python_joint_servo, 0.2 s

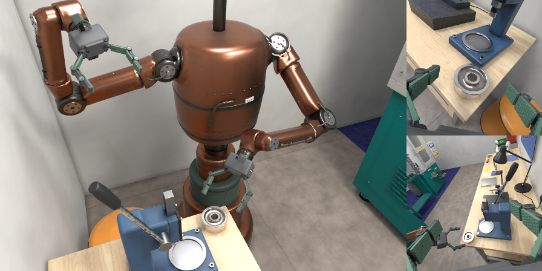R joints 0 76 71 111 -75 96 3, 353 -457 557, 83 32 -45, 34 -94 -4, 138. L joints 46 24 -57 108 -151 51 27, 490 -191 80, 47 -69 -54, -83 -56 0, 135. Torso joints 490. Camera 1149 -508 982, -73 28 -63, 35 93 0
right.servo_j([0.003, 1.326, 1.234, 1.944, -1.311, 1.676, 0.059])
right.gripper.move(0.138)
left.servo_j([0.810, 0.423, -0.997, 1.883, -2.634, 0.893, 0.478])
left.gripper.move(0.135)
torso.move(0.490)

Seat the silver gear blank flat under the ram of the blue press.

left.servo_j([0.803, 0.369, -1.027, 1.759, -2.656, 0.811, 0.450])
left.gripper.move(0.116)
